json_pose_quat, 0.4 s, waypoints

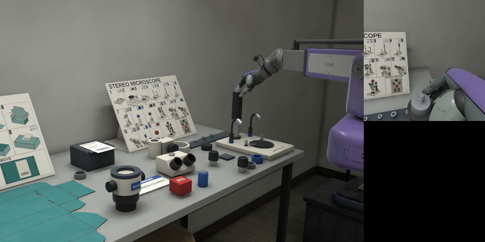R 660 -433 223, 35 44 -83, 76 -65 -2, 37, tips 14 18 122, 23 70 123, 6 70 123, -8 29 64, -17 31 56. Base. Camera -48 1162 530, 51 -82 -24, -85 -53 3
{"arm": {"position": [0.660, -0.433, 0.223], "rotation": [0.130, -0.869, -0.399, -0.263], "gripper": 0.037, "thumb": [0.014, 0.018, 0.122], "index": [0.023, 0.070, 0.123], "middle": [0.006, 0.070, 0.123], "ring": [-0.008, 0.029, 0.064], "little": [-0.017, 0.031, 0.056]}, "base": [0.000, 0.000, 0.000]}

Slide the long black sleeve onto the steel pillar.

{"arm": {"position": [0.660, -0.434, 0.160], "rotation": [0.129, -0.870, -0.398, -0.262], "gripper": 0.022, "thumb": [0.017, 0.041, 0.115], "index": [0.022, 0.057, 0.120], "middle": [0.005, 0.058, 0.119], "ring": [-0.008, 0.029, 0.062], "little": [-0.017, 0.031, 0.057]}}
